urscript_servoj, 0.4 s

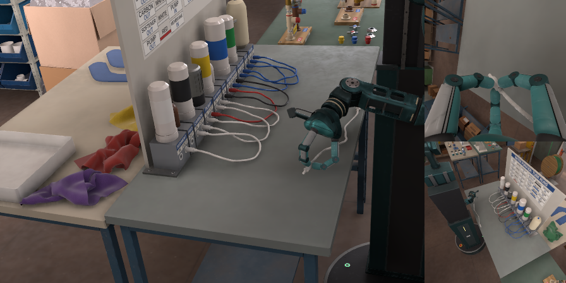R joints 91 -21 125 74 -72 106, 261 -251 60, 58 -27 -77, -73 27 -63, 11, tips 0 -11 136, 12 7 136, -13 8 135. Torso joints 702. Base. Camera 1420 10 850, -79 -36 -50, -35 93 -12
servoj([1.5922, -0.3733, 2.1803, 1.2919, -1.2614, 1.8466])
rq_move(237)
set_thumb([0.000, -0.011, 0.136])
set_index([0.012, 0.007, 0.136])
set_middle([-0.013, 0.008, 0.135])
set_torso([0.702])
set_base([0.000, 0.000, 0.0000])

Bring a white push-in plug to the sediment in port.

servoj([1.4130, -0.3425, 2.0342, 1.3532, -0.6387, 1.7133])
rq_move(255)
set_thumb([0.000, -0.010, 0.136])
set_index([-0.004, 0.004, 0.124])
set_middle([0.002, 0.004, 0.123])
set_base([0.000, 0.000, -0.0003])
